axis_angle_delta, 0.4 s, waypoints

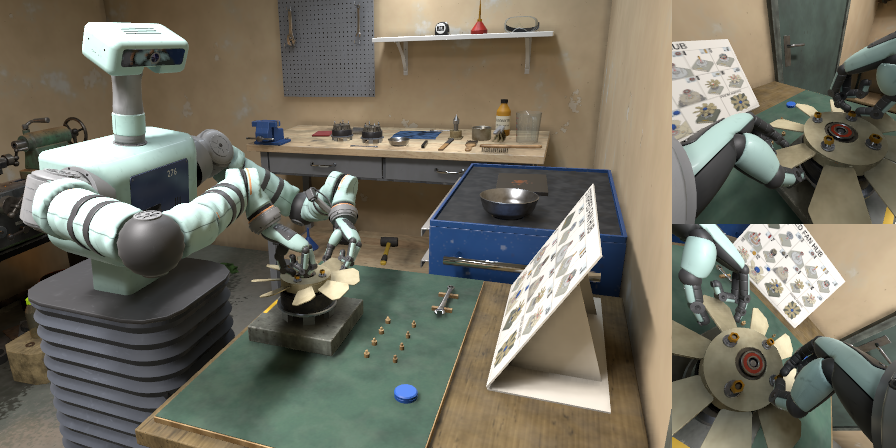R 433 -37 141, 1 0 -100, 100 -4 1, 0, tips 15 30 91, 15 48 92, 5 38 53. L 463 75 120, -26 -59 -76, -92 40 0, 20, tips 12 -16 105, 13 -62 106, 5 -36 61. Base. Camera 885 -912 583, -37 87 -32, 93 37 -4

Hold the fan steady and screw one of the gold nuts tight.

right position: 0.0 0.0 0.0; rotation: 0.02 0.01 1.00 3.6; gripper: 0.0; thumb: 0.0 0.3 -0.2; index: 0.0 -0.3 -0.2; middle: 0.0 0.0 0.0
left position: 0.0 -0.1 0.0; gripper: 1.9; thumb: 0.0 0.0 0.0; index: 0.0 0.2 0.0; middle: 0.0 0.0 0.0
base: 0.0 0.0 0.0
